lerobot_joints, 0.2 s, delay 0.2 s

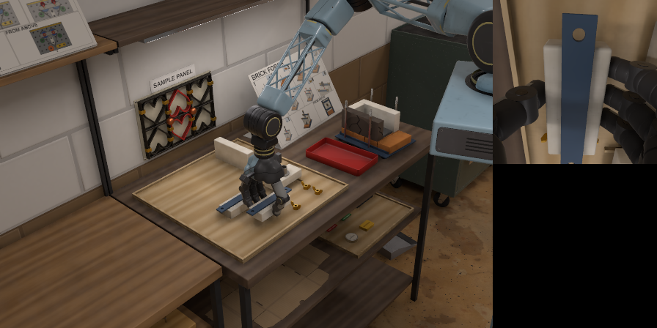R joints 38 84 48 105 -95 48 87, 644 12 66, -1 0 -100, 94 -34 0, 50, tips 0 -38 176, 30 36 178, 0 36 178, -30 36 178. Torso joints 853. Base. Camera 59 1307 1052, 38 -77 -51, -91 -42 -5
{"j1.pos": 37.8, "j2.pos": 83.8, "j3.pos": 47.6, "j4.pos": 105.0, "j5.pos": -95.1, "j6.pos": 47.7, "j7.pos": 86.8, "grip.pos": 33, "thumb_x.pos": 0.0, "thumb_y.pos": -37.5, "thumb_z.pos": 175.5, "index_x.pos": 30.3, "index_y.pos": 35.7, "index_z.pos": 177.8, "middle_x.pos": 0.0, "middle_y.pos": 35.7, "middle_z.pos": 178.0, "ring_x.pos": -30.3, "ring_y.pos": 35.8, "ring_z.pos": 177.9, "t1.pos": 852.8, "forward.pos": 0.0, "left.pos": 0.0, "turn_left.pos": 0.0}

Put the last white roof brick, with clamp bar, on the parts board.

{"j1.pos": 35.2, "j2.pos": 86.2, "j3.pos": 46.1, "j4.pos": 102.7, "j5.pos": -96.8, "j6.pos": 46.2, "j7.pos": 88.5, "grip.pos": 23, "thumb_x.pos": 0.0, "thumb_y.pos": -11.6, "thumb_z.pos": 167.7, "index_x.pos": 30.3, "index_y.pos": 21.7, "index_z.pos": 174.8, "middle_x.pos": 0.0, "middle_y.pos": 21.7, "middle_z.pos": 175.0, "ring_x.pos": -30.3, "ring_y.pos": 21.8, "ring_z.pos": 174.8, "t1.pos": 852.9, "forward.pos": 0.0, "left.pos": 0.0, "turn_left.pos": 0.0}
